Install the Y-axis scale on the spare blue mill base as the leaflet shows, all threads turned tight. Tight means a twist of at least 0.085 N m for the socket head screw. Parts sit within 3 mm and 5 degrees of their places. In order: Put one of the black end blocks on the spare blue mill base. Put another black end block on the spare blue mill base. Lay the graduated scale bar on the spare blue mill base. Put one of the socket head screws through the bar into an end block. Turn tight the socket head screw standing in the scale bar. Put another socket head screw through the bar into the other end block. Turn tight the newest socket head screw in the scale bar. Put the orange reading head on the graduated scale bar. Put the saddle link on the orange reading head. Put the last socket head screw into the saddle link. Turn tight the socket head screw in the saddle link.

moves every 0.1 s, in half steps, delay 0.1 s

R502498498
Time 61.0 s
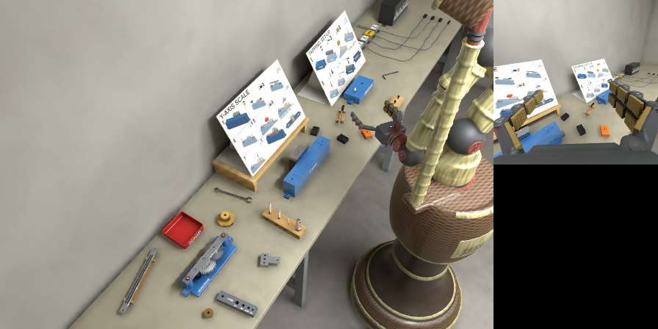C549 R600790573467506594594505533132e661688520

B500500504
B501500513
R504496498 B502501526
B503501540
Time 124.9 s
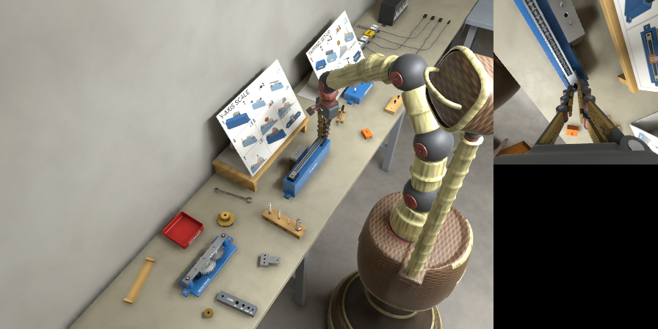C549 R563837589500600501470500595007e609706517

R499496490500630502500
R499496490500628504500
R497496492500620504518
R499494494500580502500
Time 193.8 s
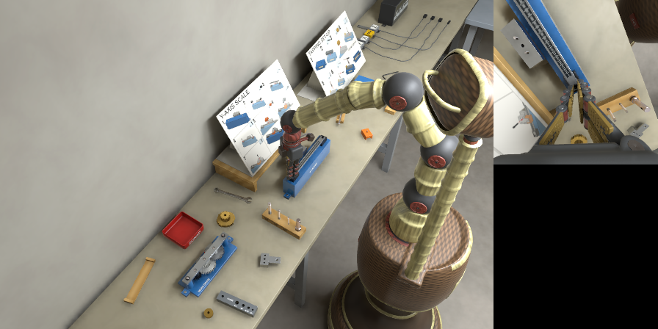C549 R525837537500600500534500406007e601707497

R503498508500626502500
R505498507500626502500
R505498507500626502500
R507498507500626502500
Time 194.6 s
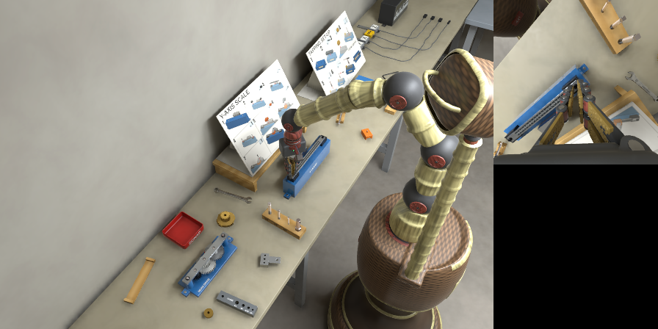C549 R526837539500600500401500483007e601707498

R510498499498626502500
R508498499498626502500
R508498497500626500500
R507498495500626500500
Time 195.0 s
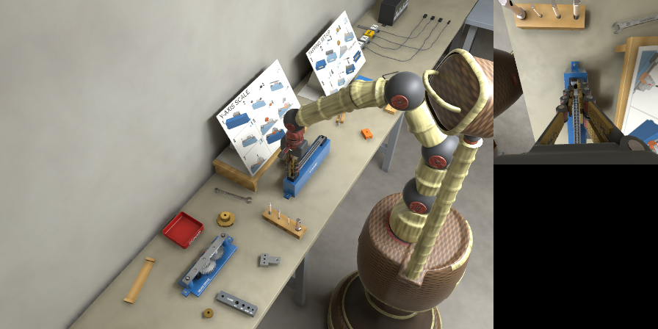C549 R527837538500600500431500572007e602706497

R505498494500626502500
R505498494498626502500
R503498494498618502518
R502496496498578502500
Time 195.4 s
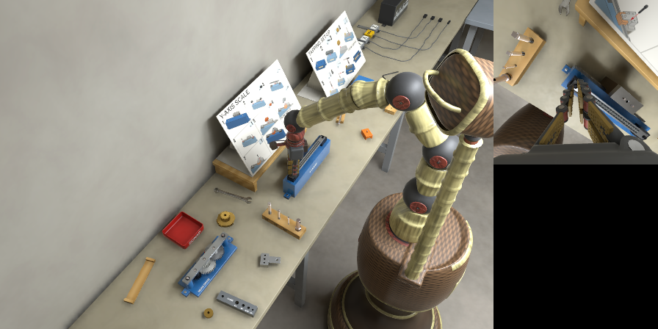C549 R528837537500600500500500600007e603706497

R502494500
hold
R502494500500500500500
hold
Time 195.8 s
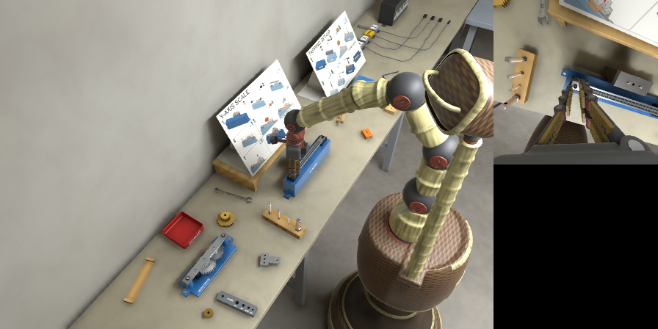C549 R528837537500600500523500597017e603706497

hold
hold
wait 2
R504498504500452500500
R503496506502402500500
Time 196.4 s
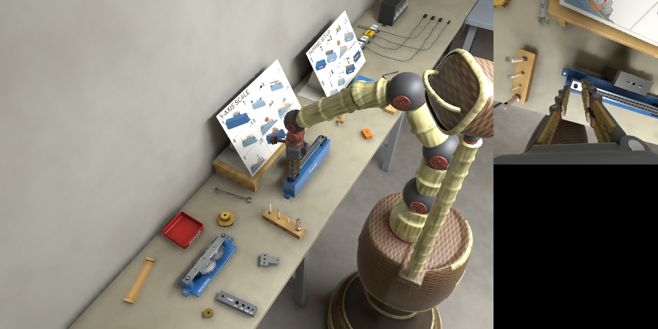C549 R528837537500600500522500598026e603706497

R503496508502376500500
R501496506502374498500
R499498506500374498500
R497496506500374498500
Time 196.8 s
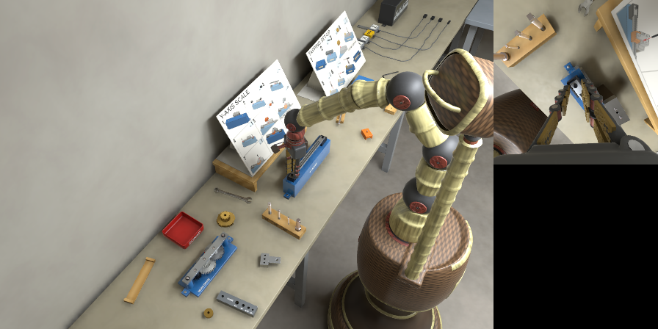C549 R528837538500600501451499587026e603706497

R497496506500374500500
R498496504502374500500
R496498502502374500500
R496496500502374498500
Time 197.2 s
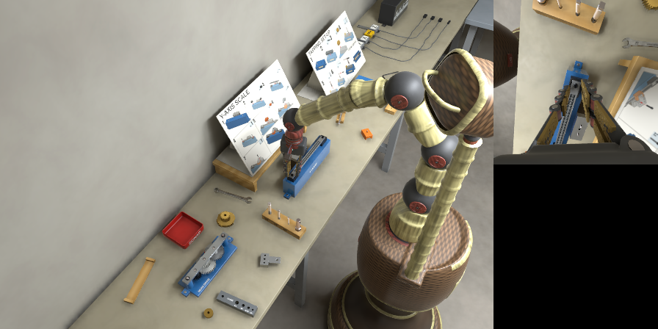C549 R527837539500600500402500519026e602706498

R496496498500374498500
R496496498500374498500
R498498496500374500500
R498498496502374500500
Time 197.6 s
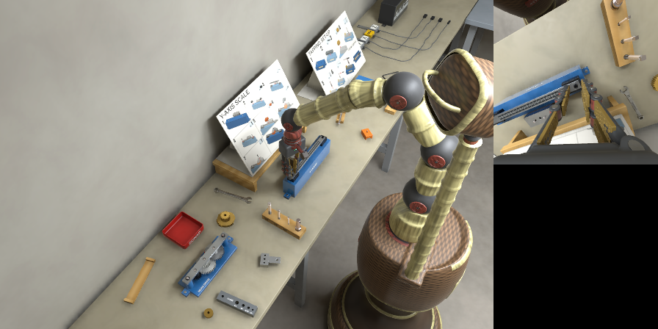C549 R525837538500600500430500429026e601707498

R501498494502374500500
R503496494502374498500
R505496494500374498500
R505498494500374498500
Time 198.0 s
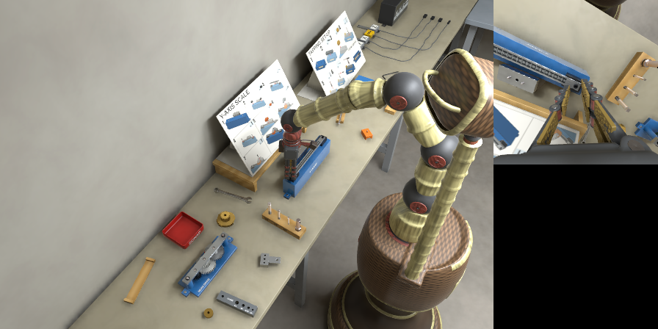C549 R525837537500600501499501400026e601706497

R505498494500376500500
R507498495502376500500
R508496497502374500500
R510498497502374498474
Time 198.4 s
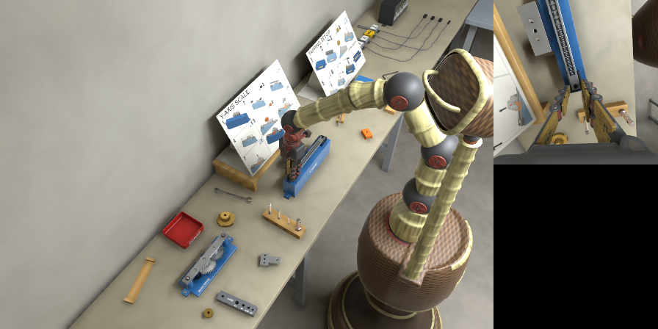C549 R525837536500600500582500443026e602706497

R508500499500374498500
R508502501500382498500
R506500503500422500500
hold
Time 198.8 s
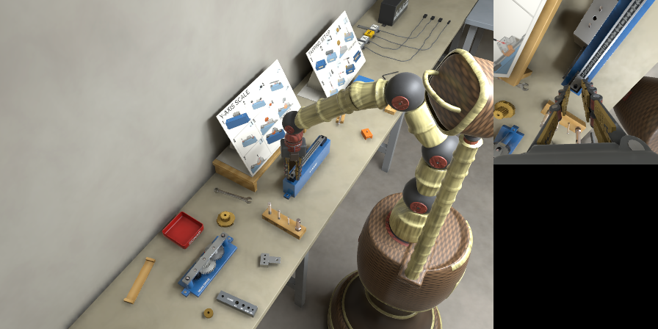C549 R526837536500600500597499522025e602706497

R504496500
R504496500500500500500
hold
hold
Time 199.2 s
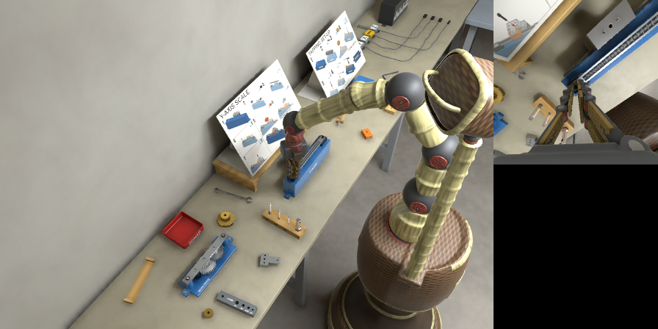C549 R527837536500600500596500528008e602706497

hold
R502498500500548500500
R498498500500598502500
R498498502500624502500
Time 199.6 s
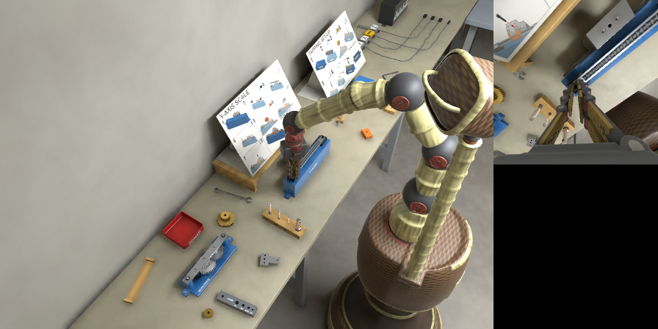C549 R526837536500600500598500519008e602706497

R498498502498626502500
R498498504498626502500
R497498506498626502500
R499498506498626502500
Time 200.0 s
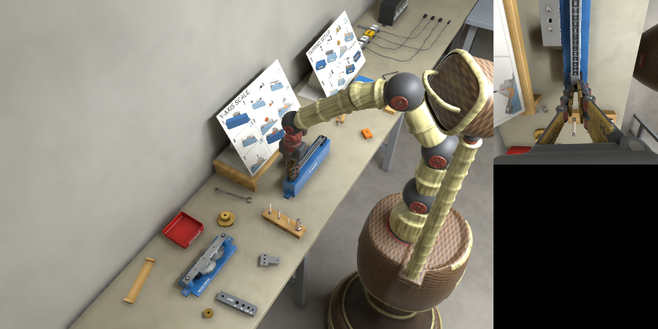C549 R525837536500600500578500437007e601706497

R499498508500626502500
R501498508500626502500
R503498508500626502500
R505498509498626502500
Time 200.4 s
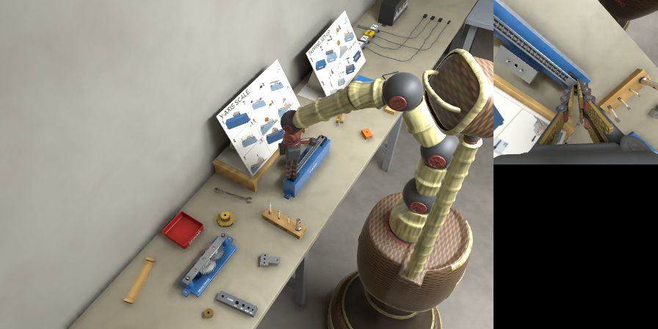C549 R525837537500600500502500400007e601707497

R505498509498626502500
R507498507500626500500
R507498507500626500500
R510498505500626500500
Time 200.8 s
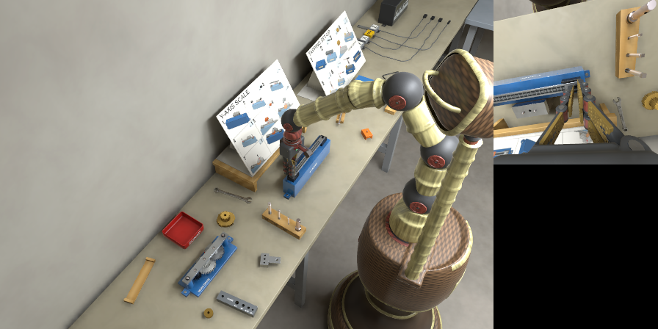C549 R525837538500600500425500434007e601707498

R510498503500626502500
R510498503500626502500
R510498501500626502500
R510498499500626500500
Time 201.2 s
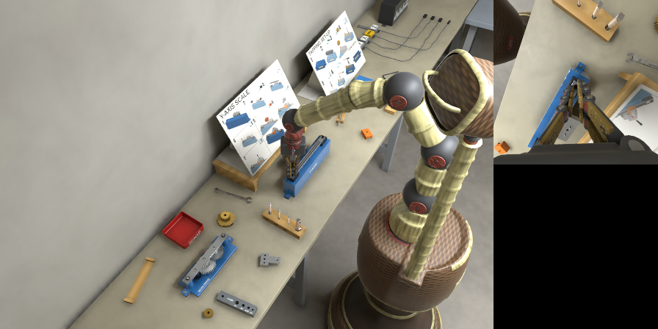C549 R526837539500600500403500526007e602706498

R510498499500626500500
R508498497500624502500
R508498497500624502500
R507498495500626502500
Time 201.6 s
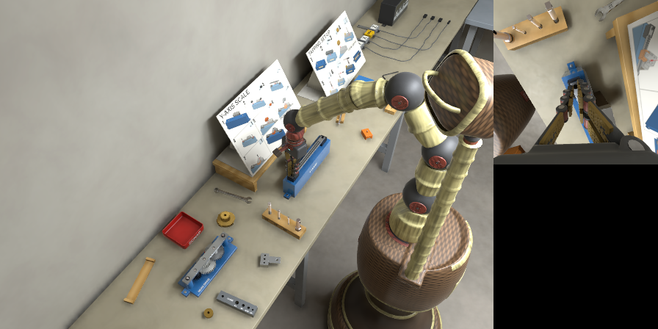C549 R527837538500600500448500585007e602706497

R505498494498618500519
R504496496498578500500
R504494500
R504494500500506500500
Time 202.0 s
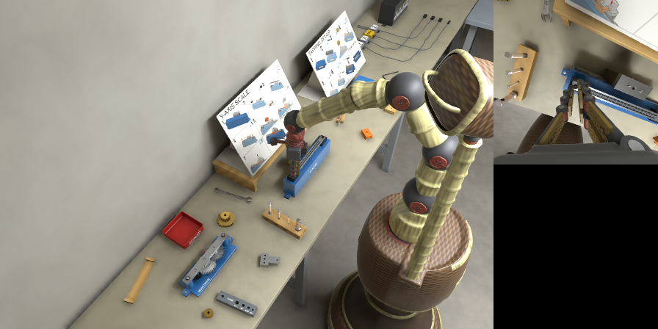C549 R528837537500600500521500598008e603706497

hold
hold
hold
hold
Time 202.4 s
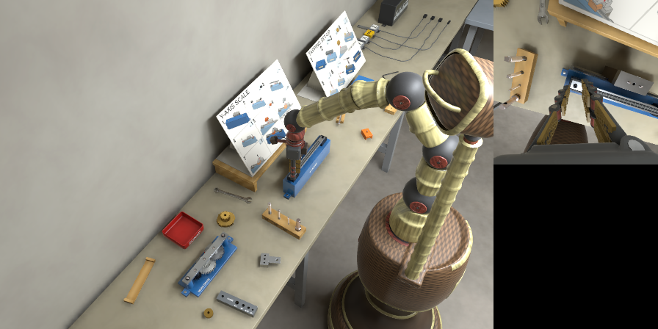C549 R528837537500600500524500597027e603706497

hold
hold
R504496504502452500500
R503496506502404500500
R503496506500376500500
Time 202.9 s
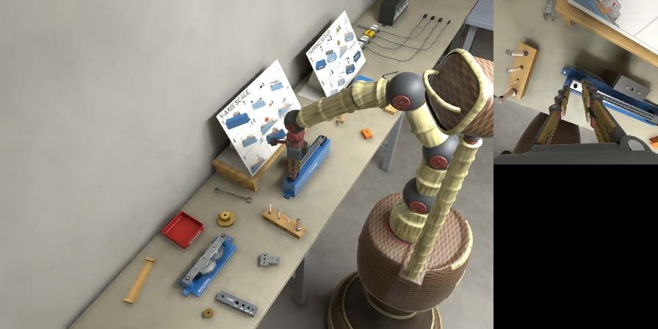C549 R528837537500600501493499600026e603706497

R501498506500374498500
R499498506502374498500
R497496506502374500500
R498496504500374500500
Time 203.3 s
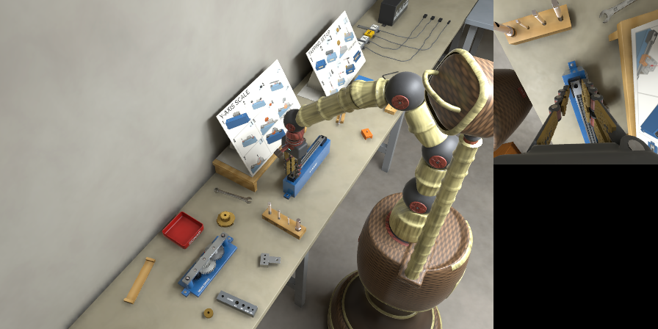C549 R527837538500600501426500567026e602706497

R498496504500374498500
R496498502502374498500
R494496499502374500500
R496496498500374500500
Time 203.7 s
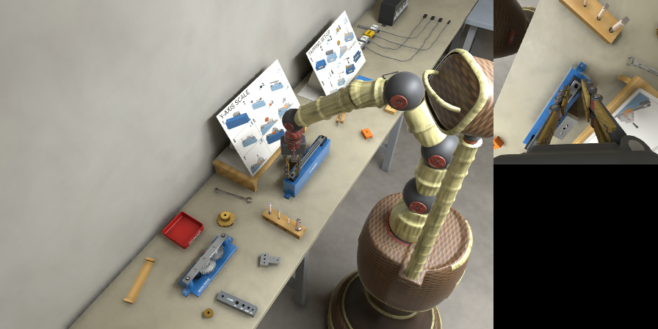C549 R526837539500600501403500475026e602706498

R496496498500374498500
R498498498500374498500
R498498496502374498500
R501498494502374500500
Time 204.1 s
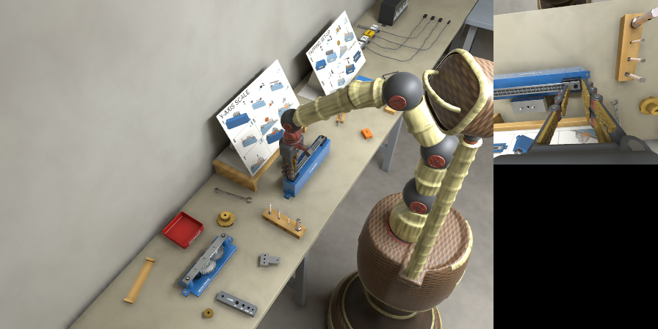C549 R525837538500600500457500410026e601707498

R503496492500374500500
R505496494500374498500
R504496496500374498500
R505498494502374500500
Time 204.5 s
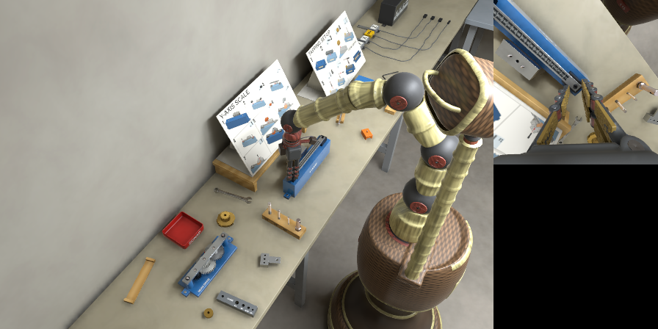C549 R525837537500600500531500405026e601706497

R507498495500376500500
R509498495500376500500
R508498499500374498473
R510500501502374500500
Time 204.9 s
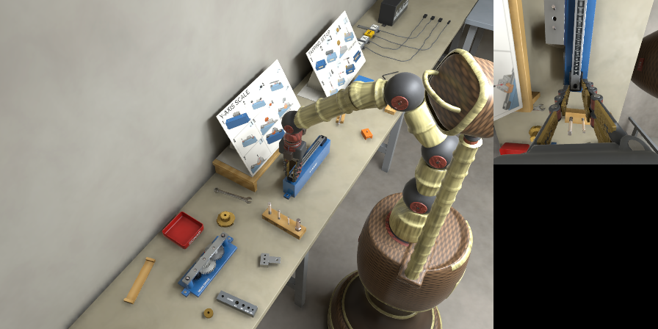C549 R526837536500600500593500462026e602706497

R510500501502382500500
R508500501500422500500
R504498500
R502498500500494500500
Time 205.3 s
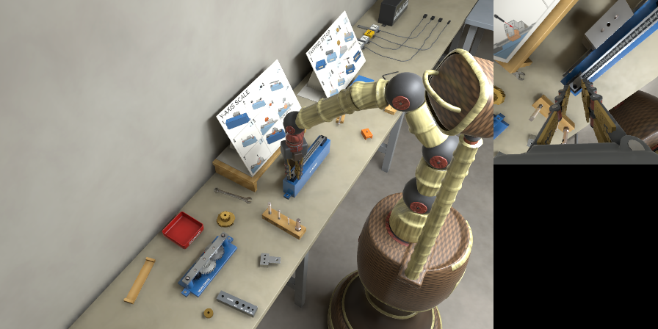C549 R527838536500600500596500528023e602706497

hold
hold
R504496500
hold
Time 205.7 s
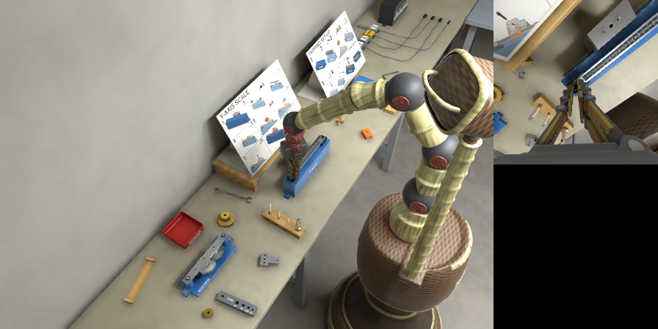C549 R527838536500600500596500529008e602706497

hold
R502496500500548500500
R498496500500596500500
R498496502498622502500
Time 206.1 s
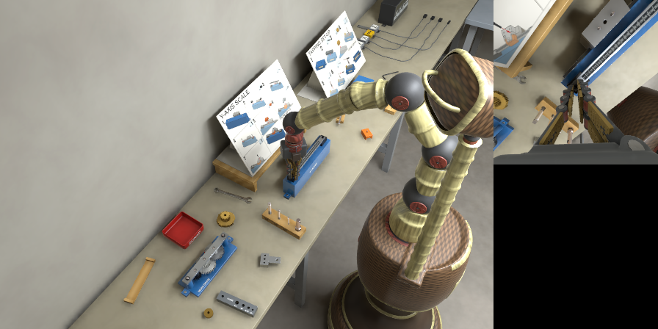C549 R526838536500600500600500509007e602706497

R498496504498624502500
R498496504498624502500
R499496506500624500500
R499496506500622502500
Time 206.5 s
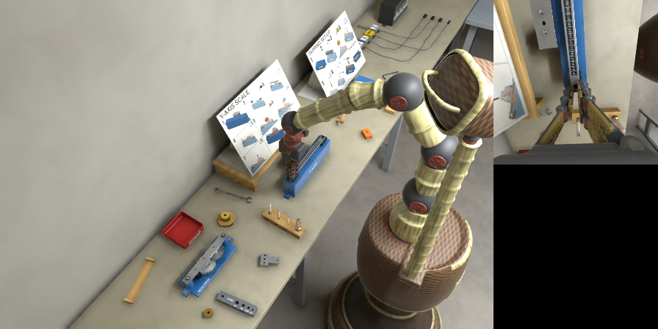C549 R525838536500600500564500423007e601707497

R501496508500622502500
R503496508498624502500
R503496508498624500500
R505498509500624500500
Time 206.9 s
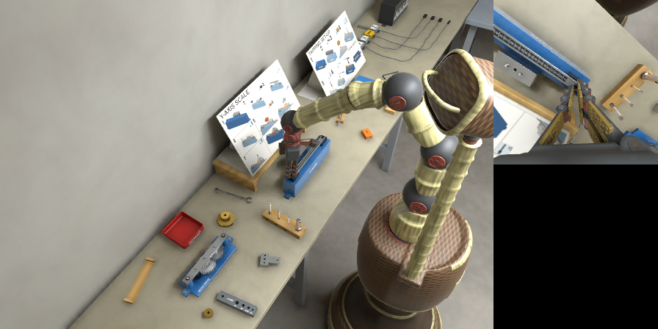C549 R525838537500600500495500400007e601707498

R507498507500624500500
R507498507500624502500
R509498507500624502500
R510498505500622502500
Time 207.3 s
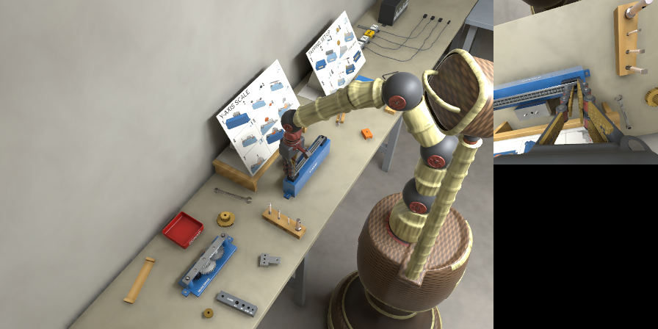C549 R525838538500600500415500447007e601707498

R510498503500622502500
R510498503498624500500
R510498501498624500500
R510498499498624500500
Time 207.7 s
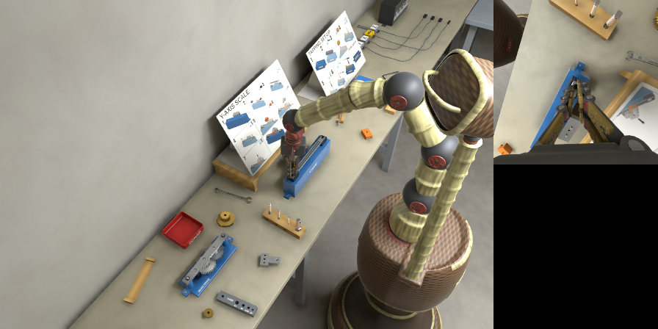C549 R526838539500600500402500519007e601707498

R510498497500624502500
R508498497500624502500
R508498497500622500500
R507498495498624500500
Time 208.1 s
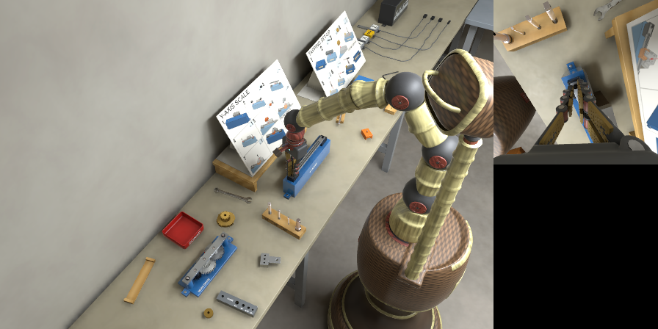C549 R527838538500600500449500586007e603706497

R507498495500618500500
R506500497500578500500
R508500499500532500500
hold
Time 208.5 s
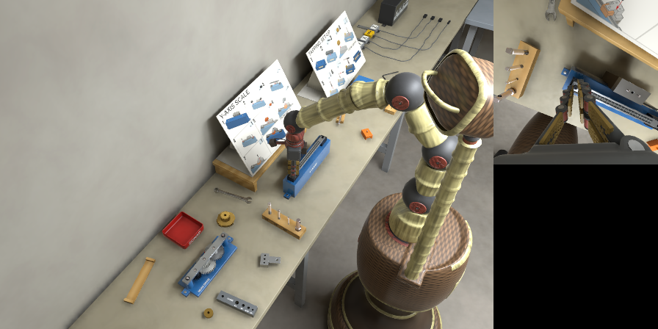C549 R527838537500600500512500599008e603706497

hold
R510498501500500498518
R510496501
hold
hold
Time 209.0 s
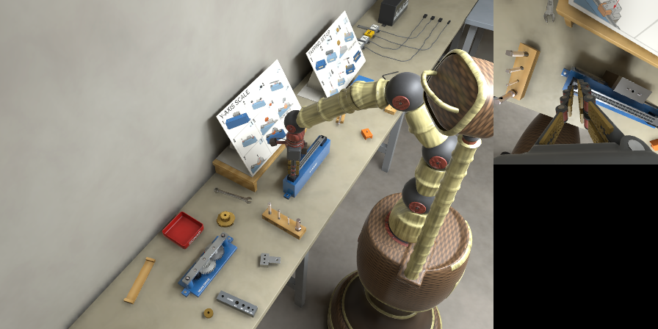C549 R527838537499600500513500599008e603706497

hold
R508496501
R500496500
hold
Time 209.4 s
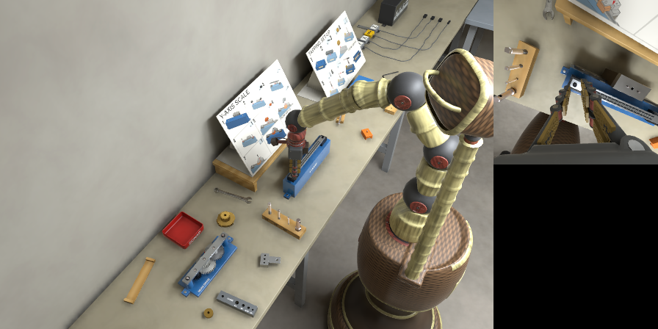C549 R528837537500600500513500599026e604706497

hold
hold
hold
R506474503500500502504
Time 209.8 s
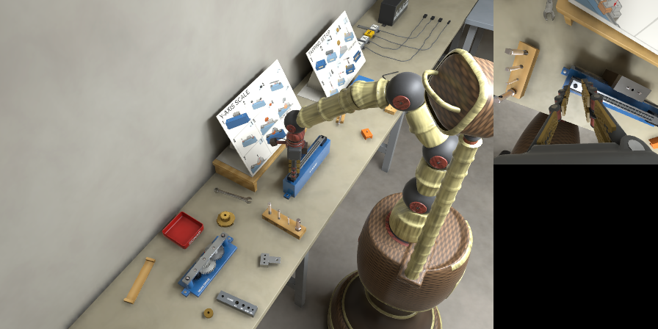C549 R528837537500600500513500599026e603706497

R511452509504500504521
R531434527511492513500
R557436548518482520524
R578450566524470521500
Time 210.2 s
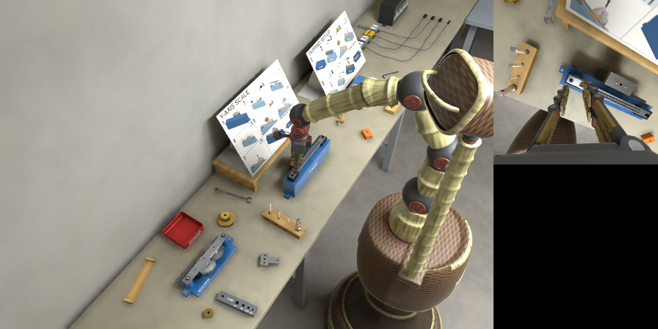C549 R533827542492599506508494600037e616702491

R587468577527460515500
R588484581529454507500
R588490583530454503500
R590494582528454497500
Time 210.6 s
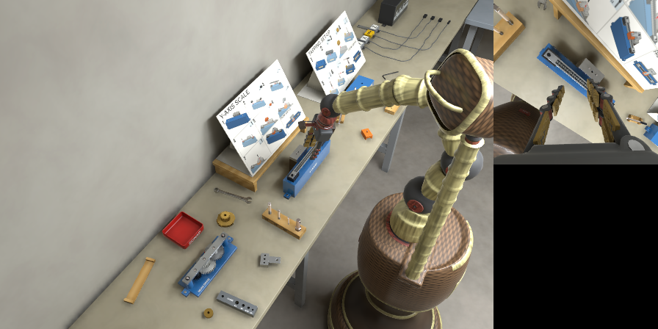C549 R548823555480596519483478596050e628701485

R592494580527454491500
R592496580524454484500
R592498580522456480500
R592498582520456478500
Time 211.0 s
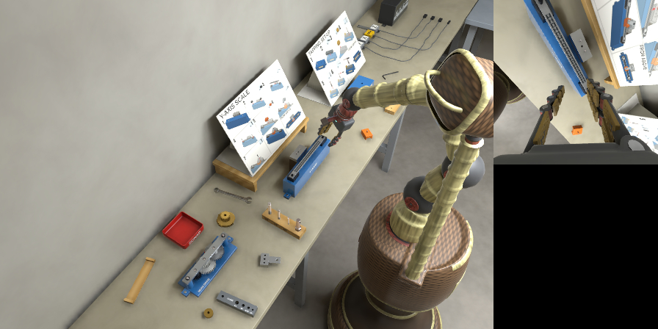C549 R568822573478593528449464579050e633701481

R594498580519456474500
R594500580515454473500
R594502580511454471500
R594502580507454471500
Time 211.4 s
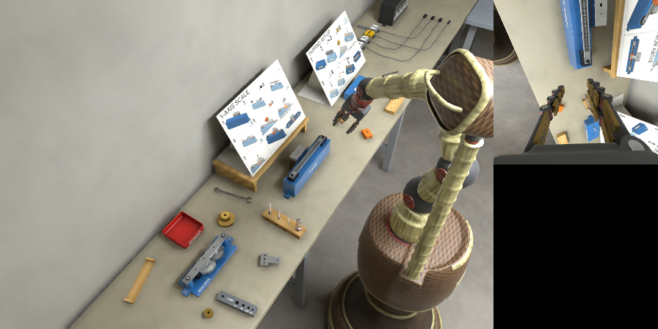C549 R584822587482593531425467558050e631701483

R592504580505452470500
R593508578503450470500
R591516576499448470500
R583536569489442471500
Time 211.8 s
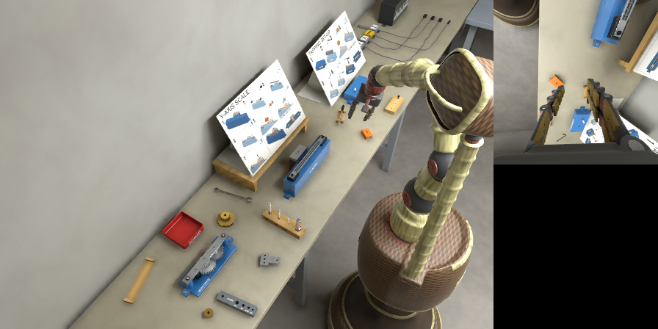C549 R602824603490595529406481527050e629702494

R572558560479438472500
R550580541472440477500
R530586523470448483500
R514576505475464487500
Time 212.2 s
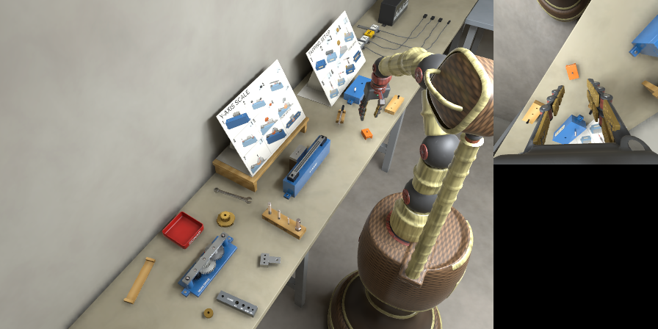C549 R615838614497600507401498484050e627709523

R506558499485478492500
R502540496494490497500
R502526496
R502512498
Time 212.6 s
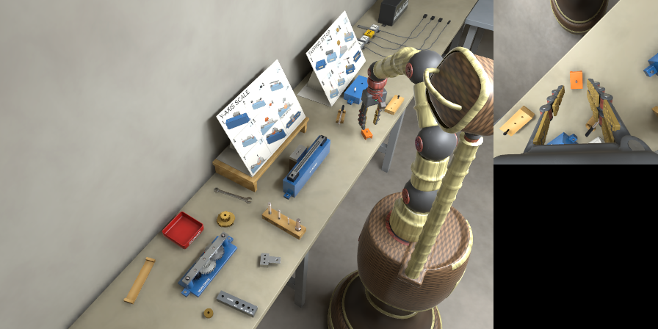C549 R616848614500600500403500474050e626714531

R500504498
hold
hold
hold
hold
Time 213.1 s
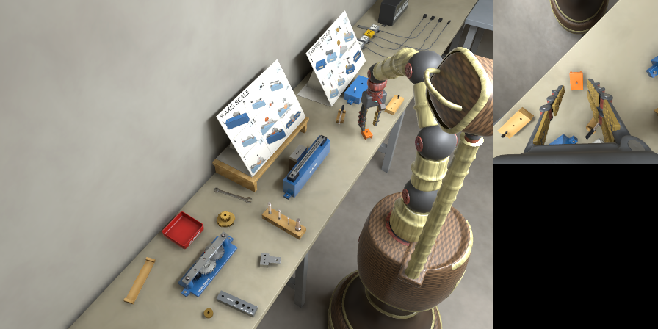C549 R616849614500600500403500474050e626714532

hold
R500496496
hold
hold
R500496496
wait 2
R501510494
R499526492
R499540492
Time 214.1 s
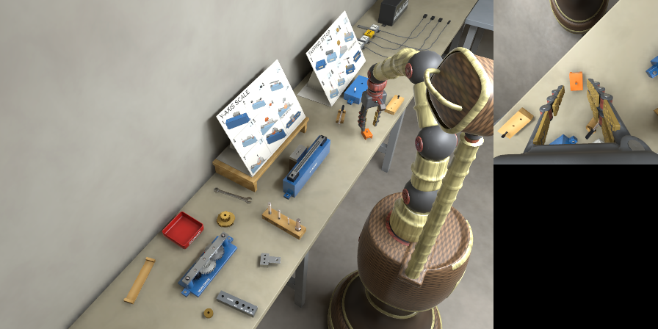C549 R616851613500600500403500474050e626715533

R498542496
R500536496
R500526496
R500512496
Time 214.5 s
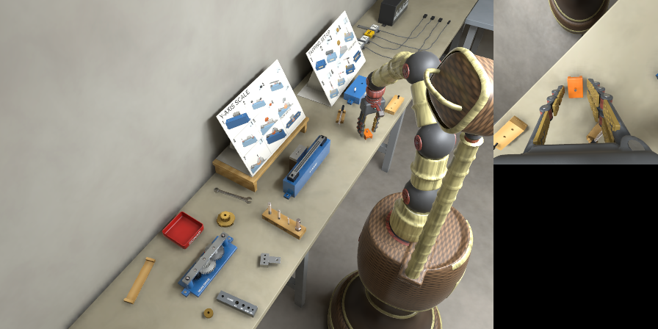C549 R615858613500600500403500474050e625718536

hold
hold
R502496498500498500472
hold
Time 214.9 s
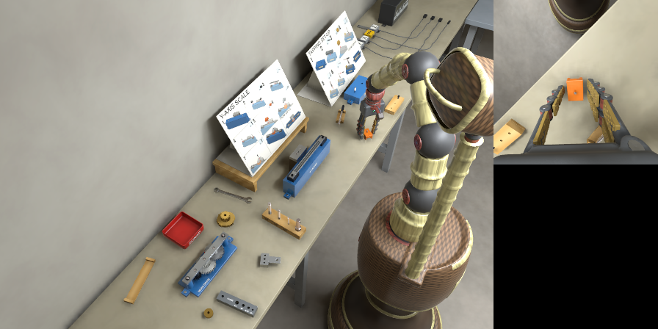C549 R615860613500600500403500474050e625718537

hold
R500496498
hold
hold
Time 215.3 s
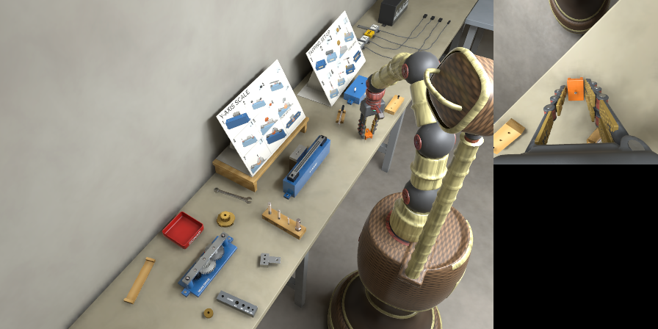C549 R615860613500600500404500473036e625719537

hold
hold
hold
hold
